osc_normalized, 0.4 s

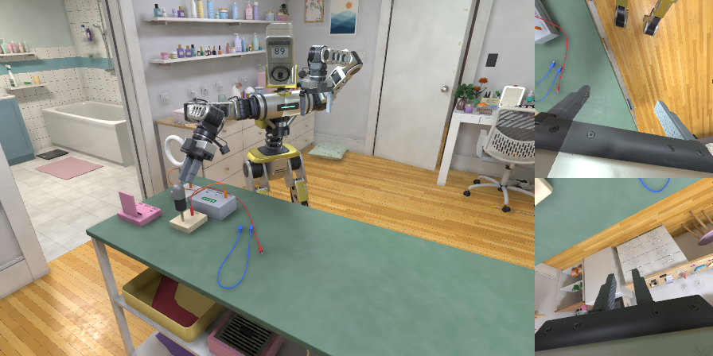R 559 -593 1087, 30 -55 -78, 92 37 9, 28. L 403 -32 1197, 0 0 -100, 0 100 0, 110. Base. Camera 1459 -731 1485, -83 38 -42, 42 91 -2

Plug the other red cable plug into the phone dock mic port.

[-0.134, 0.176, 0.028, 0.332, -0.197, -0.245, 0.50, 0.000, 0.000, 0.000, 0.000, 0.000, 0.000, -1.00, 0.000, 0.000, 0.000]
